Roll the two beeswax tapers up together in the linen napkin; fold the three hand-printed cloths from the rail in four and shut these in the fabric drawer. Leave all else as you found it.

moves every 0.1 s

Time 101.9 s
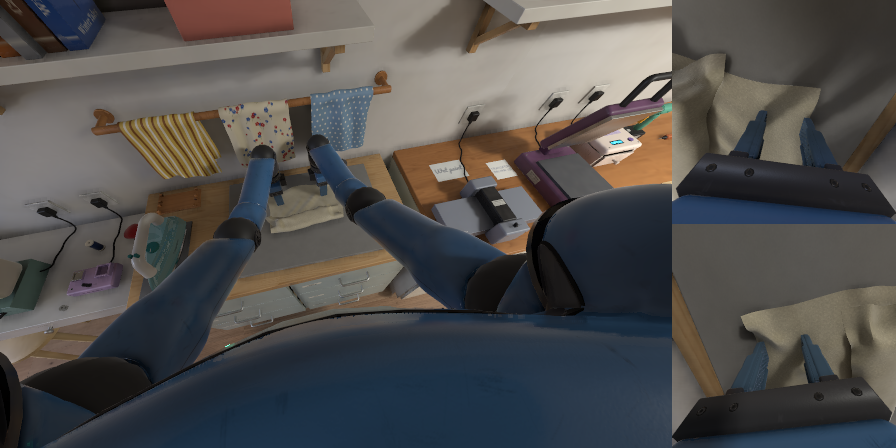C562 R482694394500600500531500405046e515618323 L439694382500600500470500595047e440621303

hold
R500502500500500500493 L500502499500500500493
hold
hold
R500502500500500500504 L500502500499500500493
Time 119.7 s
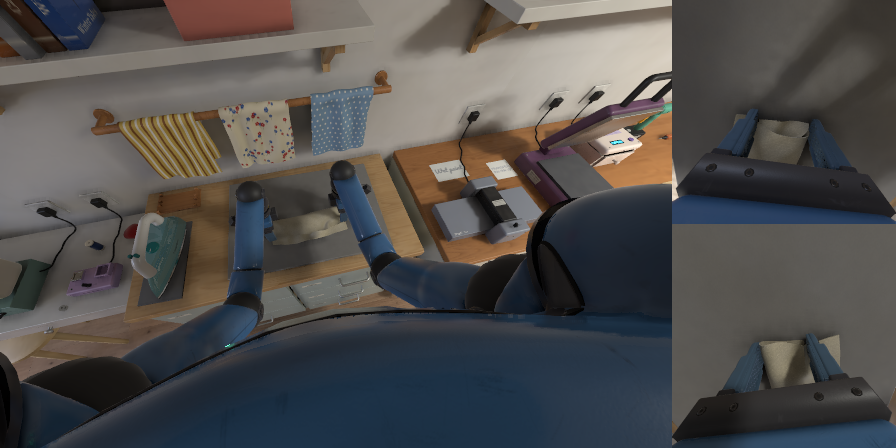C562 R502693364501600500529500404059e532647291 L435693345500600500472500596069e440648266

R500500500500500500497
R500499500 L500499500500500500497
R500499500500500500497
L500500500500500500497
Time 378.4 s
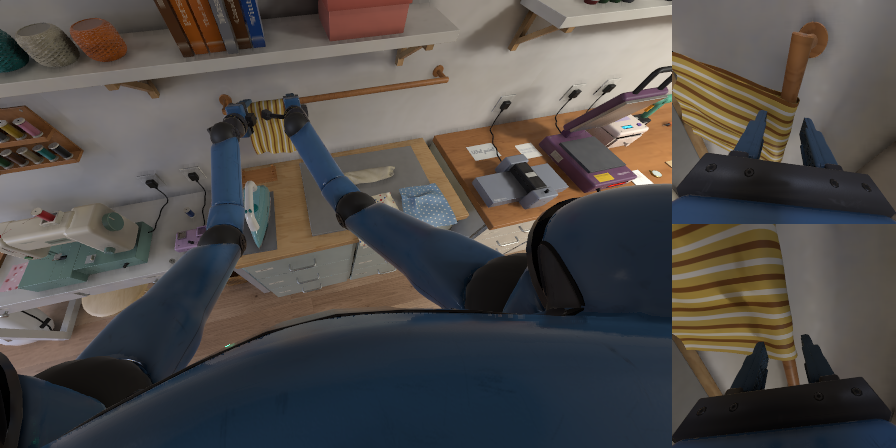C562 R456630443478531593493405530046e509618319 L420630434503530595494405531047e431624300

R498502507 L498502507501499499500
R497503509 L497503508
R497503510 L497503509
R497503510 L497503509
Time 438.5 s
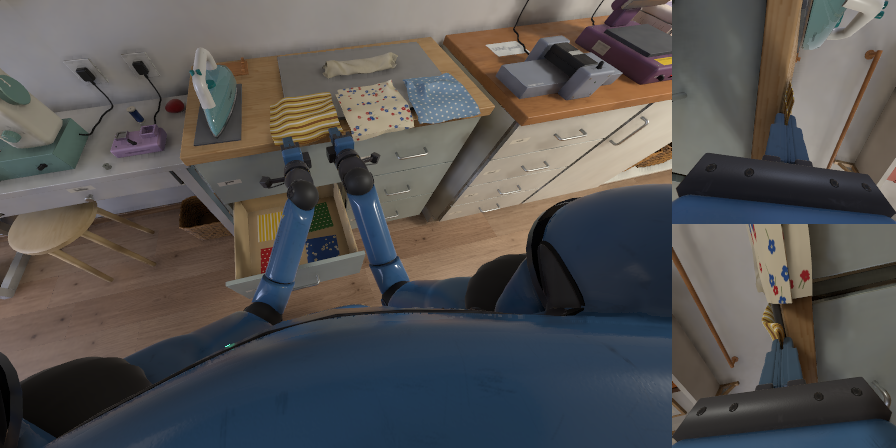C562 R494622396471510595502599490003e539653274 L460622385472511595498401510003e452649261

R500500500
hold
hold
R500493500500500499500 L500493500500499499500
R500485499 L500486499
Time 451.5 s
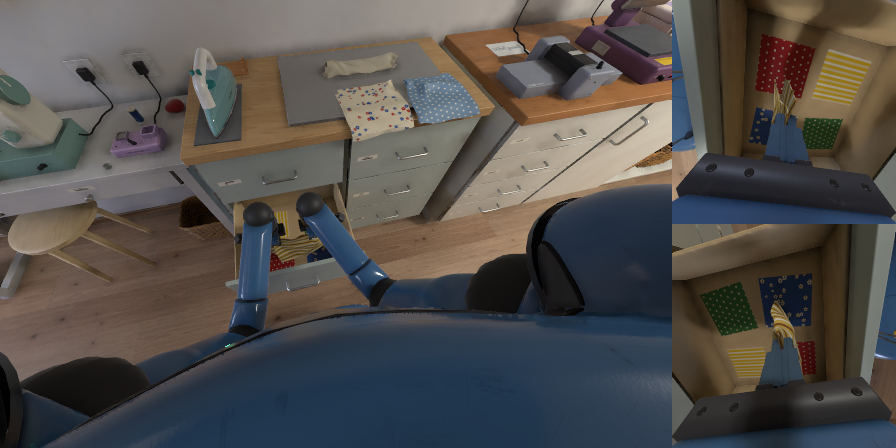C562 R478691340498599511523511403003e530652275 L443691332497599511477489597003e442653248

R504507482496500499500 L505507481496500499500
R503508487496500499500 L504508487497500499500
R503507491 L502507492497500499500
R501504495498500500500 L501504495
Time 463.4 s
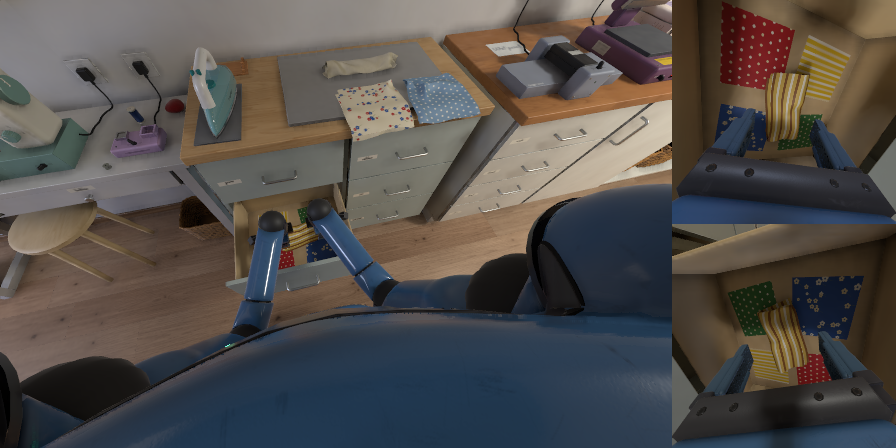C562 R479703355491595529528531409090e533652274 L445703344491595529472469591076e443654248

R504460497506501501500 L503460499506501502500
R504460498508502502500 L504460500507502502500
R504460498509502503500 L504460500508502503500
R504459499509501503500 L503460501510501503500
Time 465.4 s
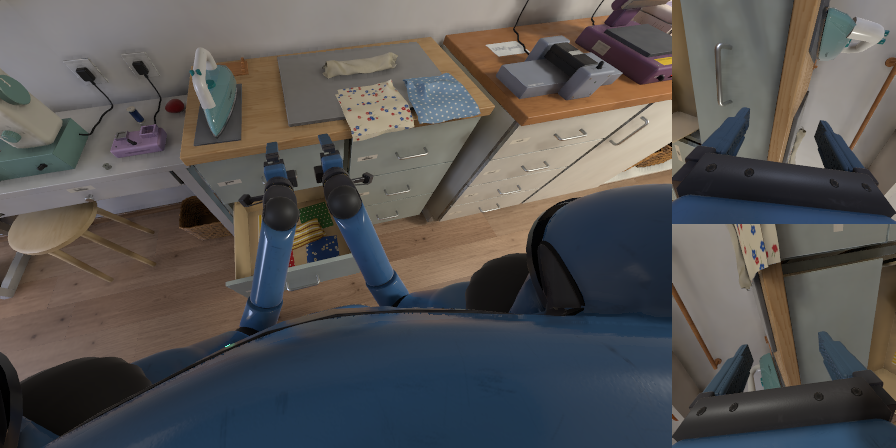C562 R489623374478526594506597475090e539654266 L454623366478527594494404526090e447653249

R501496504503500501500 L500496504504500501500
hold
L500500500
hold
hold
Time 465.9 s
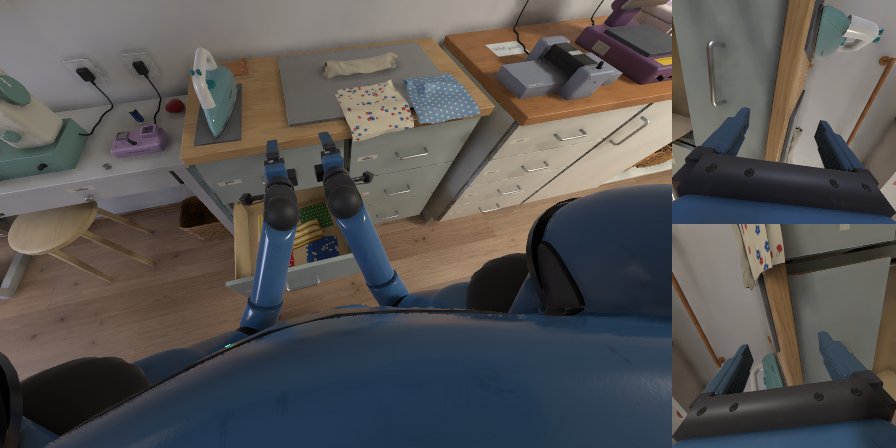C562 R489622375478524594506597476090e540654266 L454622367478524594494403524090e447653249

B500494500
R500499500 B500484500
B500473500
B500464500
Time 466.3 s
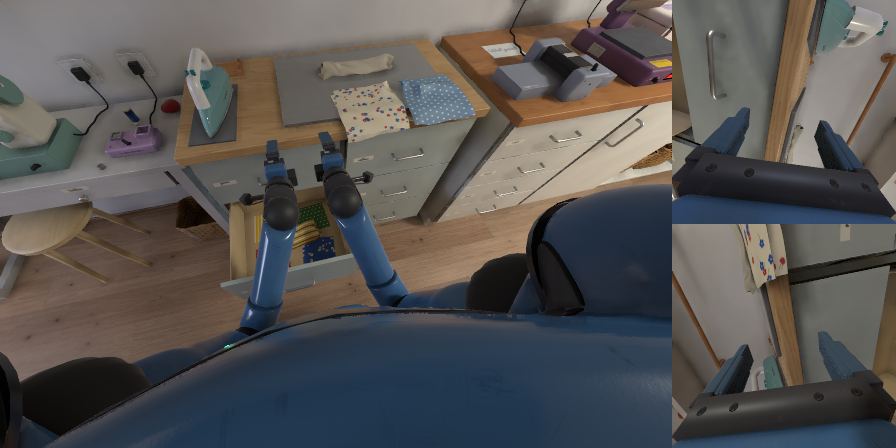C562 R489622375478524594506597476090e540654267 L455622367478524594494403524090e448653249

B500455500
B500449500
B500445500
B500442500
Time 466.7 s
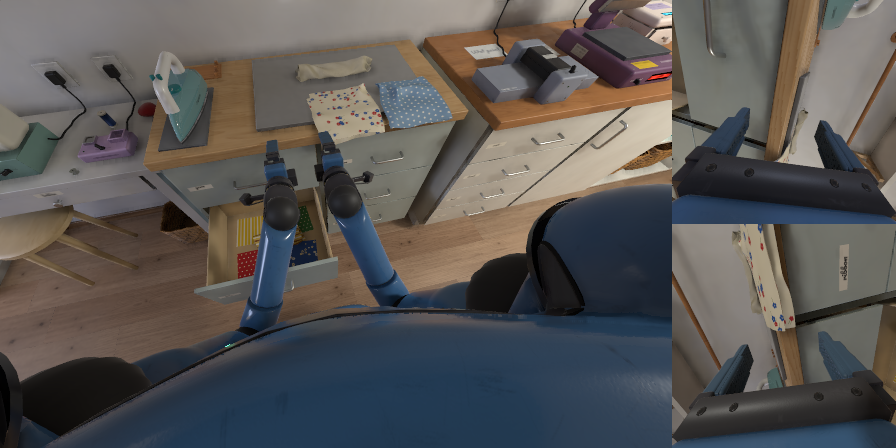C562 R489622375478524594506597476090e543654267 L454622367478524594494403524090e450653250

B501441500
B501443500
B500447500
B500453500
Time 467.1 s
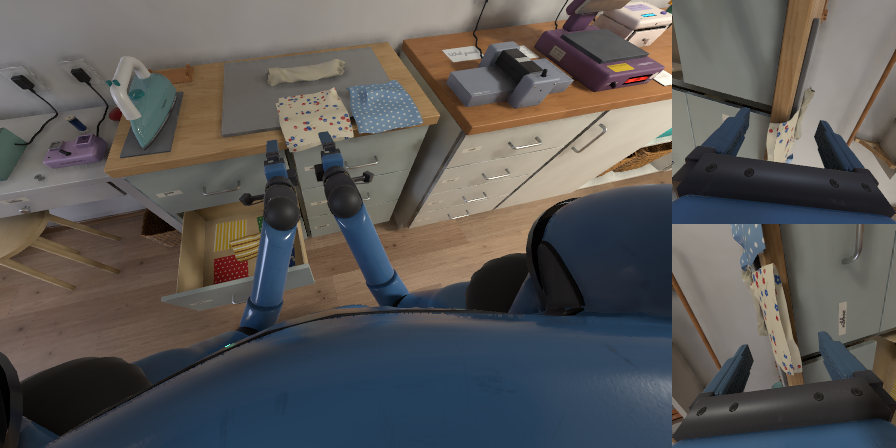C562 R489622375478525594506597476090e542654267 L454622367478524594495403524090e449653249

B500461500
B500471500
B500480500
B500491500
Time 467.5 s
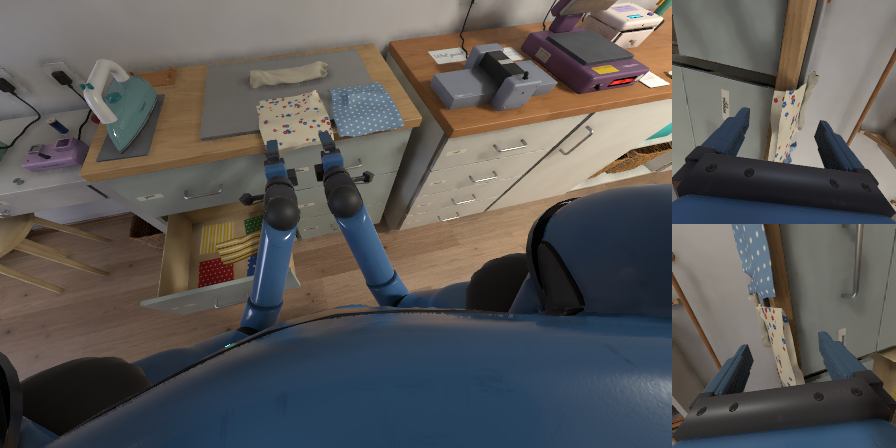C562 R488622375478524594506597476090e539654267 L454622367477524594495403524090e447653249

hold
hold
hold
hold
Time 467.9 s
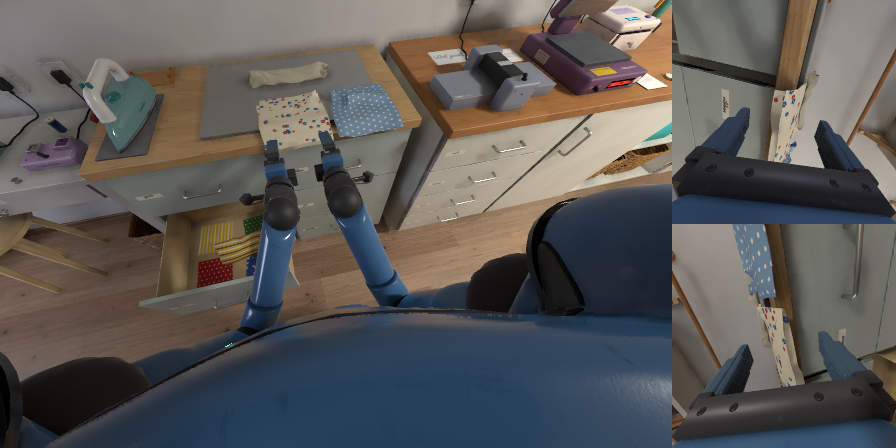C562 R489622375478524594506597476090e540654267 L454622367478524594494403524090e448653249

hold
hold
hold
R499502504502500501468 L499501504502500500468
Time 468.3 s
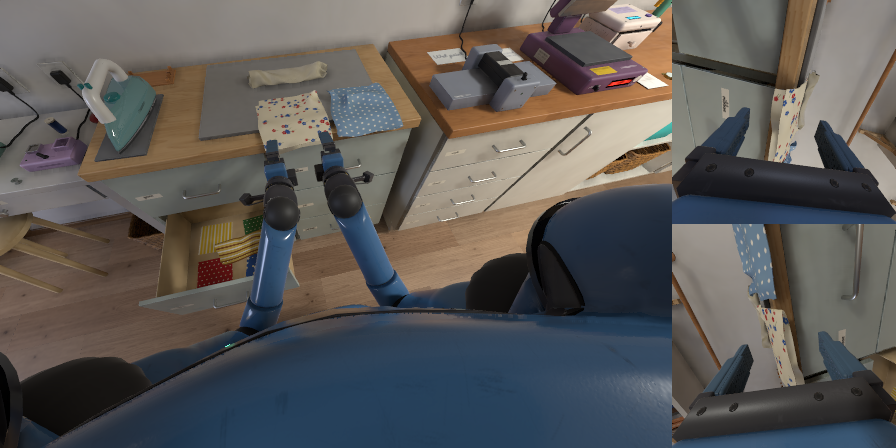C562 R489622375478524594506597476090e539654267 L454622367478524594494403524090e447653249

R500504510504501501500 L499503509504501501500
R499506515505500501500 L499505514505501502500
R498506519506499501500 L498506518506500502500
R497505521506499502500 L496505520506499501500
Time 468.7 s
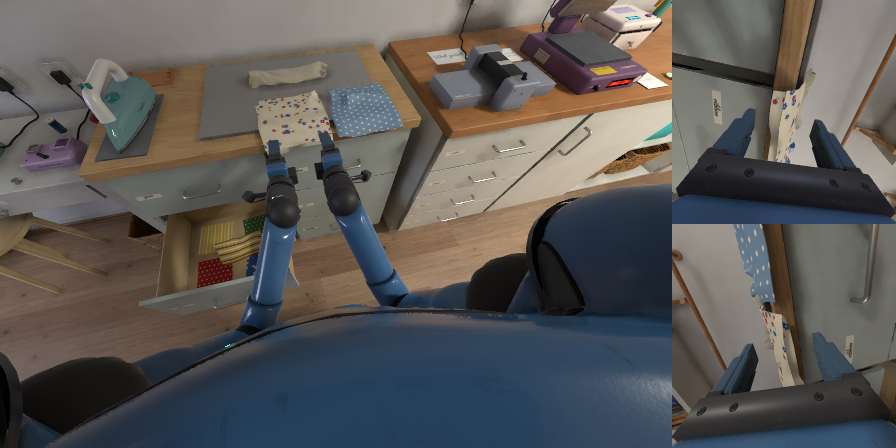C562 R488624381477517596504599484068e540654267 L453624373478517596497401516068e447653250

R496504521505500502500 L495504520505499501500
R495502521504500501500 L495503521503500501500
R495502520 L496502520502500500500
R496501515501500500500 L497500515502500500500
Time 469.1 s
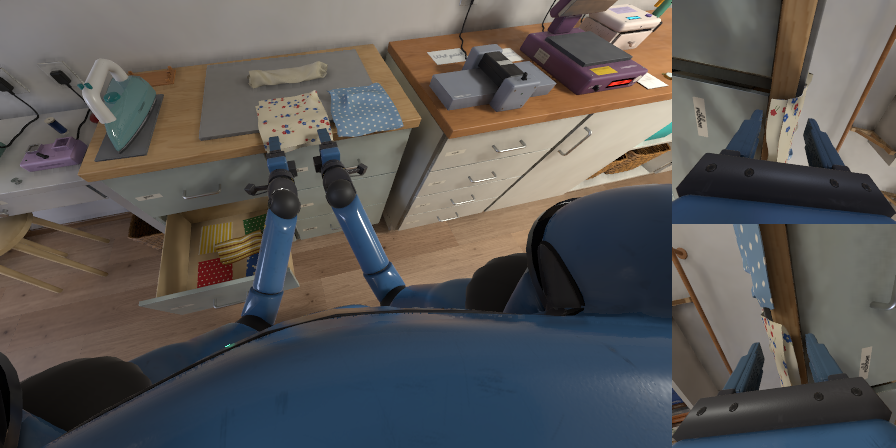C562 R486626390477511597503599489058e537653272 L452626382477512597498401511058e447652255

R498500509 L497500509
R499499504 L499499504
hold
hold
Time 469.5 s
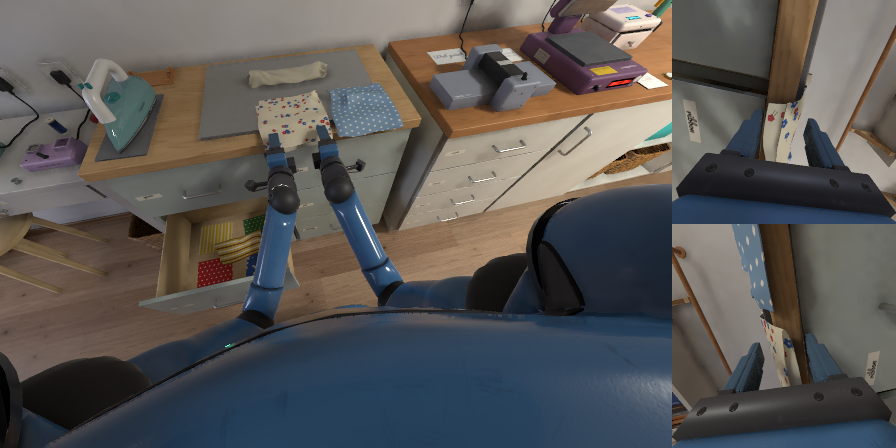C562 R485626393477511597503599490058e536653274 L451626385477510597498401510058e447651257

hold
hold
R501498500 L500498500
R501495499 L500495499
R501493497 L501493497
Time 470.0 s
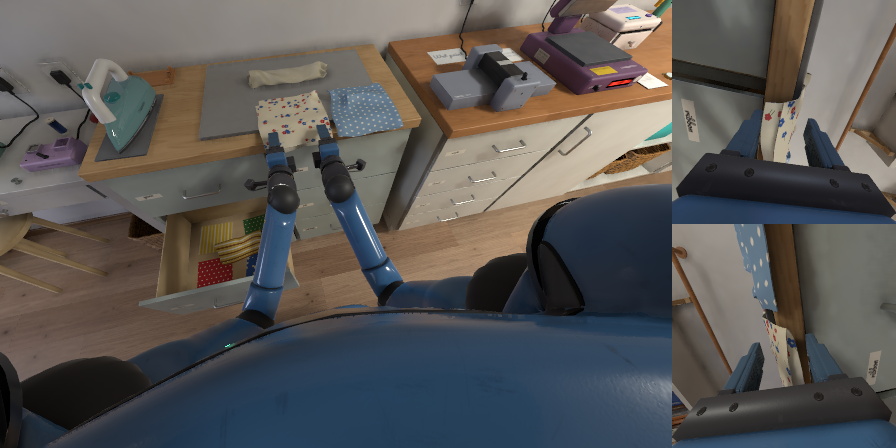C562 R486625393477511597503599490058e536653274 L451625385477510597498401510058e448651257

R501492494 L502492494
R502490493 L502490493
R502490494 L501490494
R501490495 L501490495
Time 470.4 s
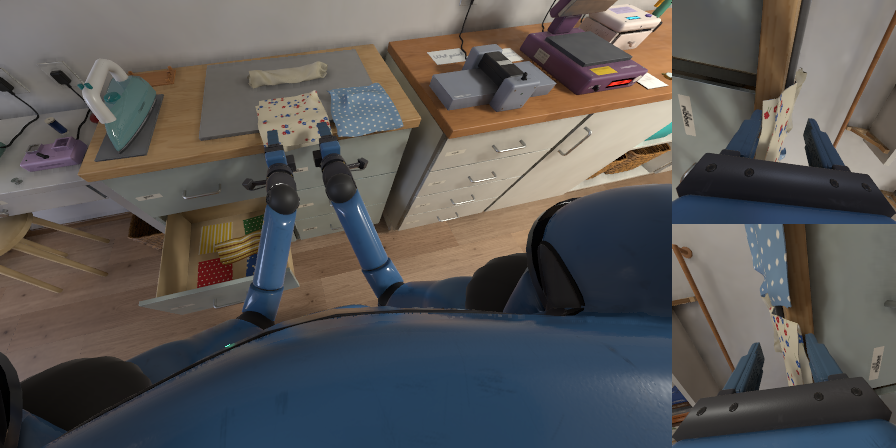C562 R486621391477511597503599490058e536653274 L451621382477510597497401510058e448651257

R500491496 L501491496
R500492497 L500492497
R501495498 L500495499
L500497500
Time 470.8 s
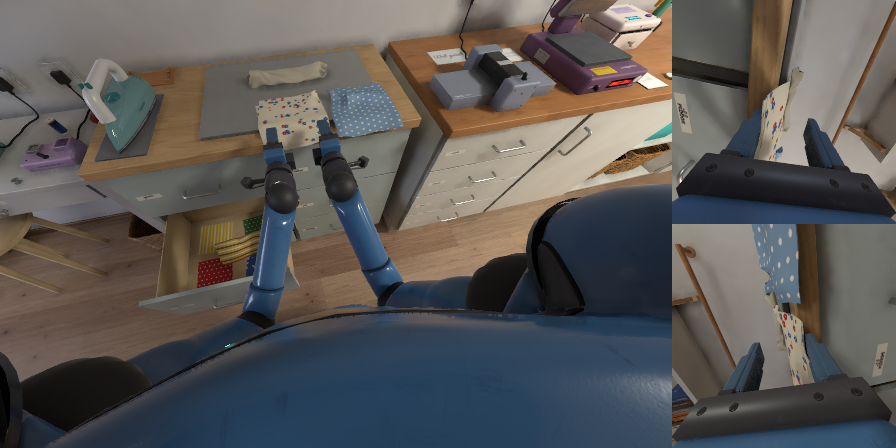C562 R487618389477511597503599490058e536653274 L452618381477510597498401510058e448651257

R500499500
hold
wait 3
R500500503500500500460 L500500502500500500460
R499500505500501501460 L499501504500500500460
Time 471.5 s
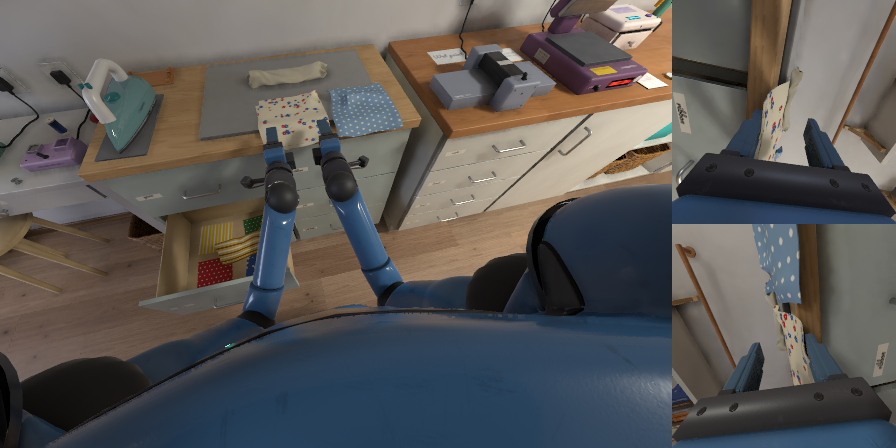C562 R487618390477511597503599490058e536653275 L452618382477510597498401510058e448651257

R498501507500501501460 L498502506500500500460
R498503507 L498503507
R499506506 L499505506
R499508503500499500460 L500507503500500500460
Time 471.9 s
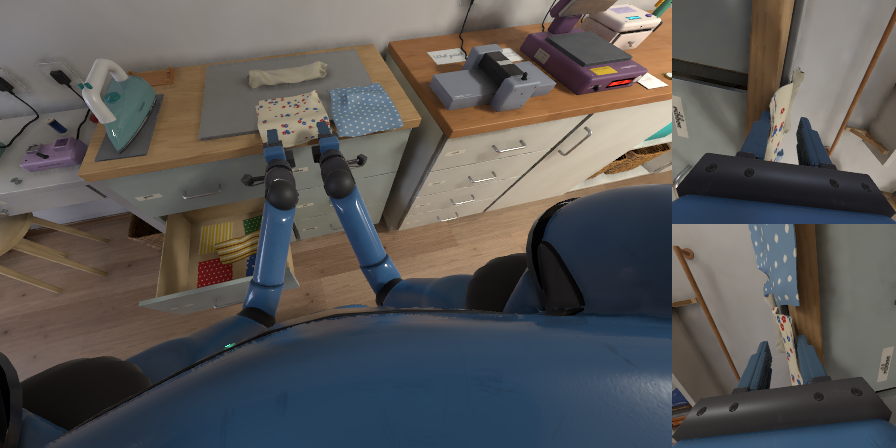C562 R486619393478510597502599490029e535652276 L451619384477510597498401510031e448651259

R500506501500499500470 L500507501500500500470
R500504500 L500505500
R500502500
hold
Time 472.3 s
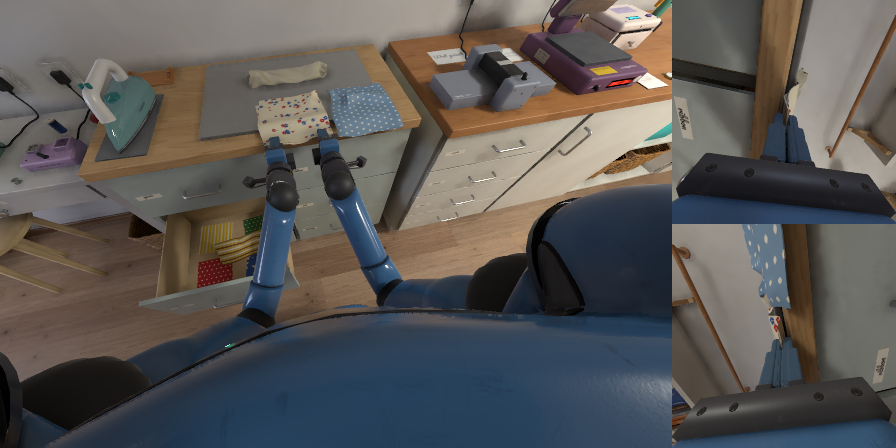C562 R486621393477510597502599490003e535652275 L451622385477510597498401510007e448651258

hold
hold
hold
L500500500500500500512
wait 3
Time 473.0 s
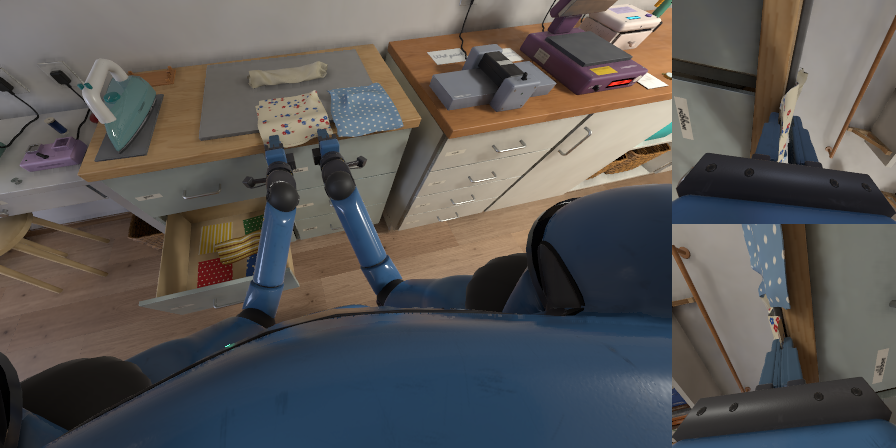C562 R486621393477510597502599490003e535652275 L451622385477510597498401510017e448651258

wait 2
L500499499
L501500497
L501501496
L501501495
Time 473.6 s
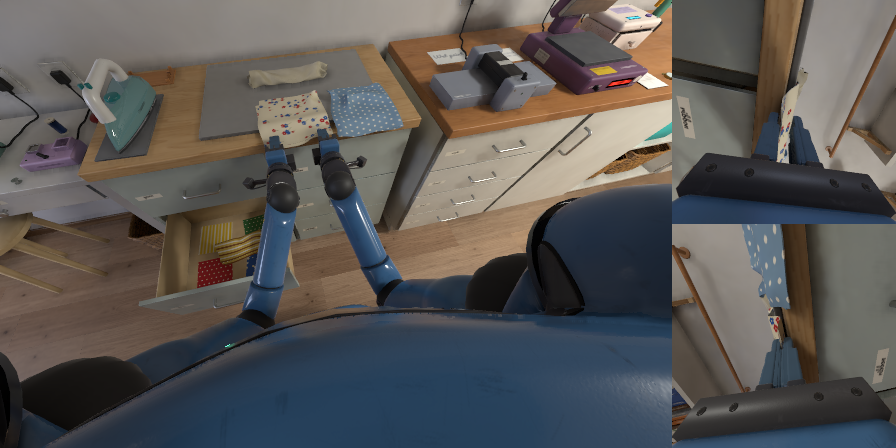C562 R486621393477510597502599490003e535652275 L451622384477510597498401510019e448651257

hold
hold
hold
L500500500500500500482
hold
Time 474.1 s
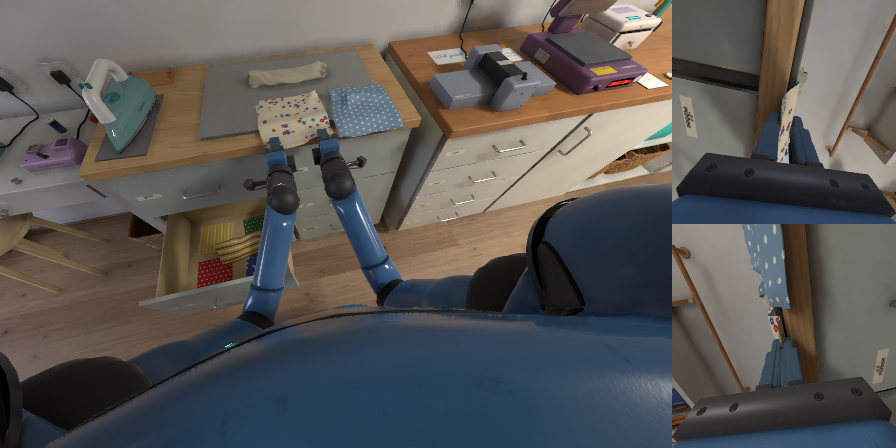C562 R486621393477510597502599490003e535652275 L451622383477510597498401510019e448651256

hold
hold
hold
hold
hold
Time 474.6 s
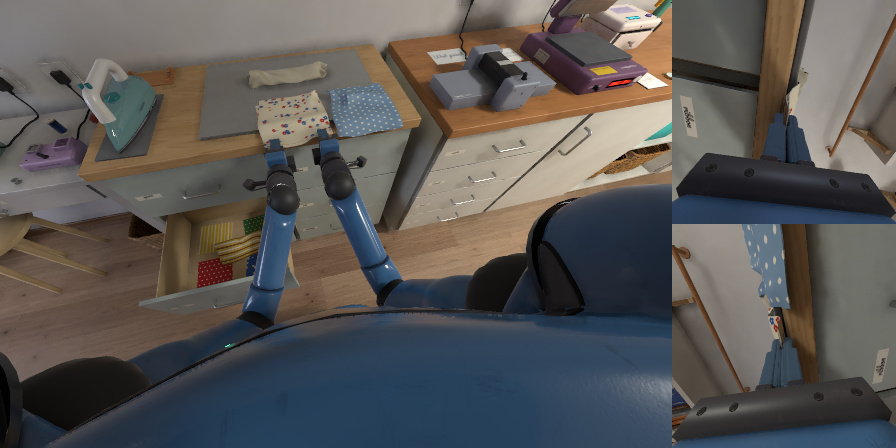C562 R486621393477510597502599490003e535652275 L451622383477510597498401510006e448651256

hold
hold
hold
hold
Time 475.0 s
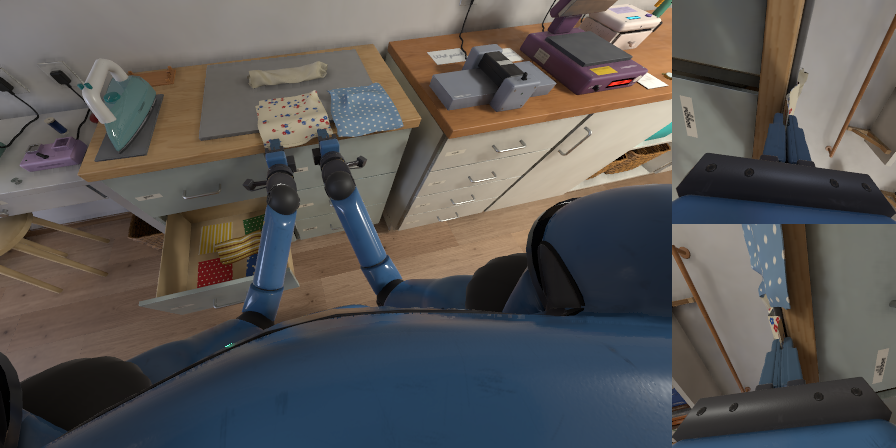C562 R486621393477510597502599490003e535652275 L451622383477510597498401510006e448651256

hold
hold
hold
hold
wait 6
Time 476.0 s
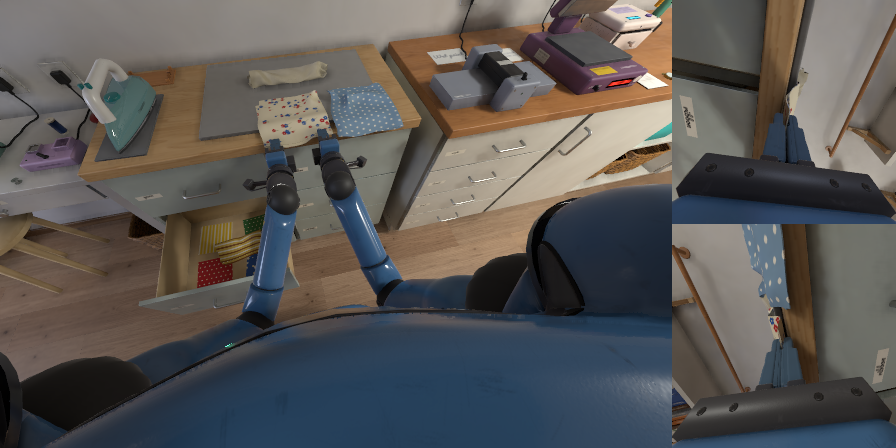C562 R486621393477510597502599490003e535652275 L451622383477510597498401510006e448651256

hold
hold
hold
hold
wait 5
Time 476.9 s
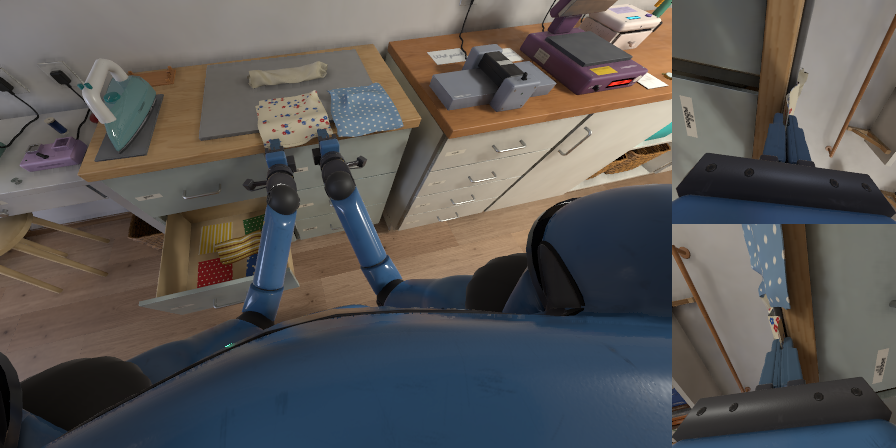C562 R486621393477510597502599490003e535652275 L451622383477510597498401510006e448651256

hold
hold
hold
hold
hold
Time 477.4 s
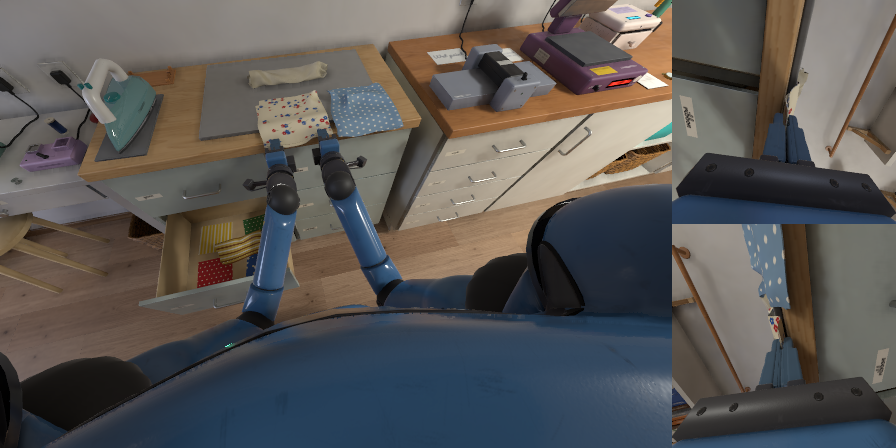C562 R486621393477510597502599490003e535652275 L451622383477510597498401510006e448651256

L500499499500500500518
hold
L500500500
hold
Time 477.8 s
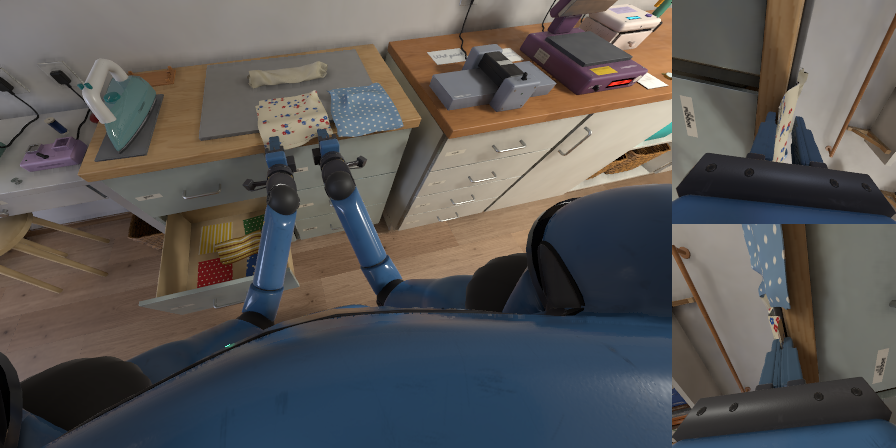C562 R486621393477510597502599490003e535652275 L451622383477510597498401510024e448651256

hold
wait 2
L501499498
L501498497
L501498495
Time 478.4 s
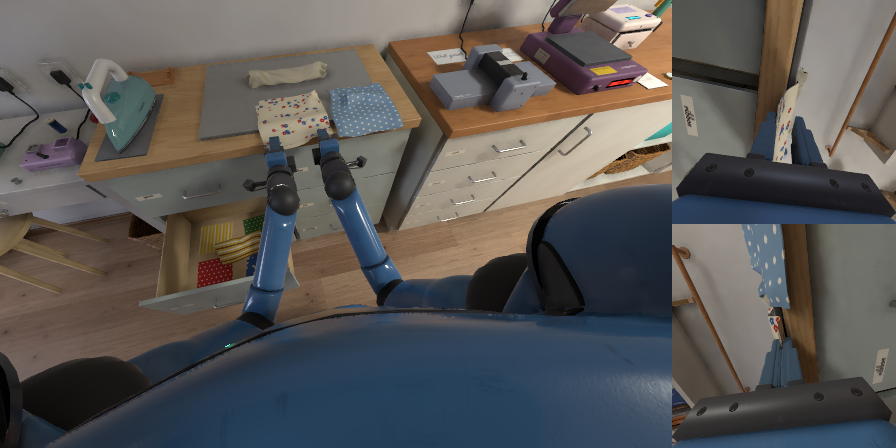C562 R486621393477510597502599490003e535652275 L452622382477510597498401510024e448651256

L501498493
L501498494
L501499497
hold
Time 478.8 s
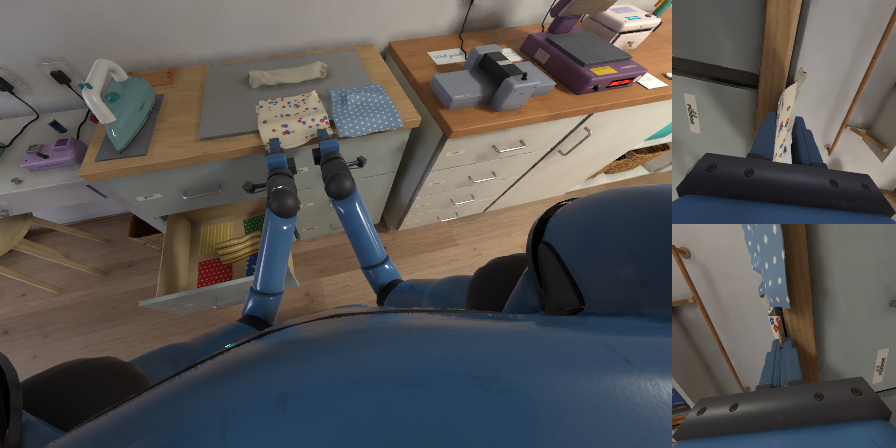C562 R486621393477510597502599490003e535652275 L452621380477510597498401510024e448652255

hold
L500500501
L499499503
L499499505
L499500506
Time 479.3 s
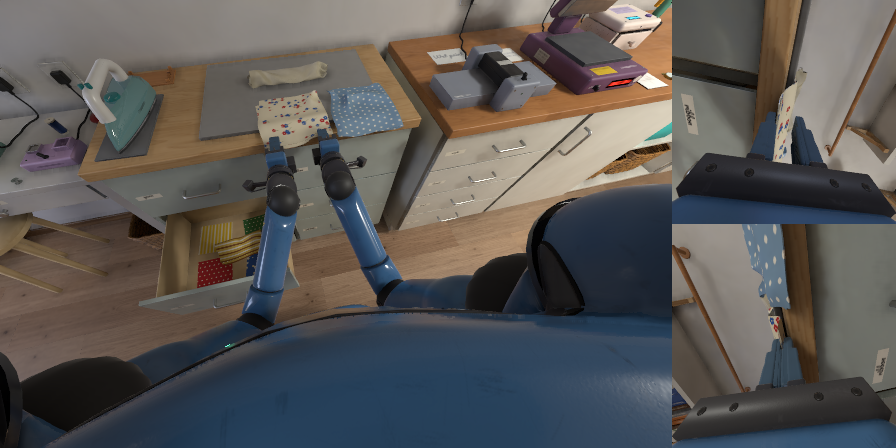C562 R486621393477510597502599490003e535652275 L452621382477511597498401510024e448652256

L498500506
L498499506
L499499504
L500500502
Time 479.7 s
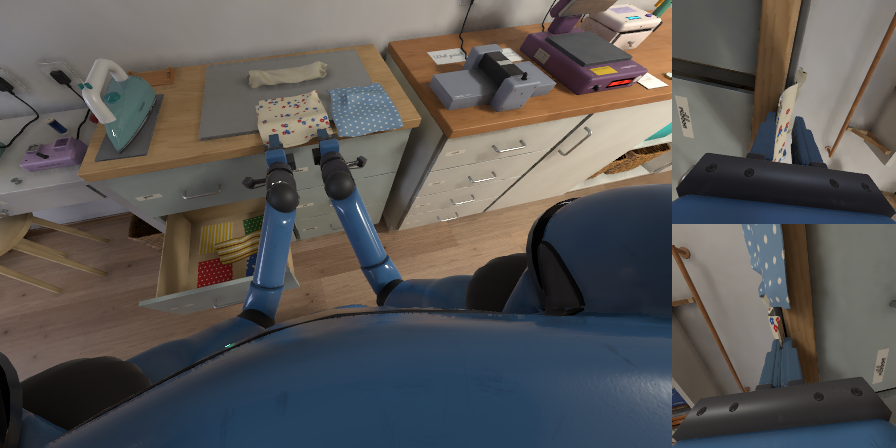C562 R486621393477510597502599490003e535652275 L451621384477510597498401510024e448651258

L500500501
hold
hold
L500499500500500500476
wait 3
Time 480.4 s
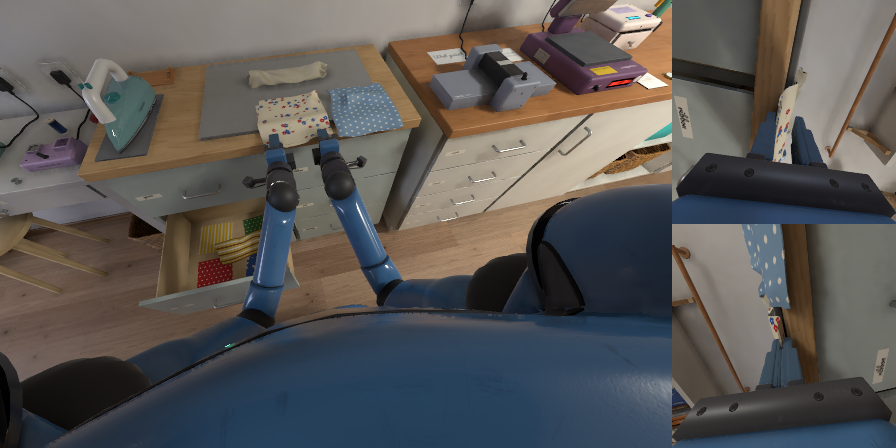C562 R486621393477510597502599490003e535652275 L451621384477511597498401510022e448651258

hold
hold
hold
hold
R500492499501499499500 L500493499500499500500
